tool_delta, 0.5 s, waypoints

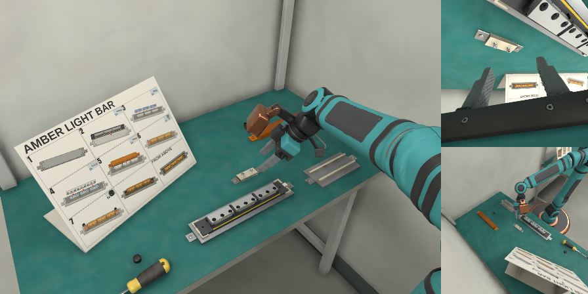R 119 637 735, -59 80 8, -15 -1 -99, 63. Camera 732, 0 63 78, 100 1 0

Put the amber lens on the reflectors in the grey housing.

R482434506553498568500
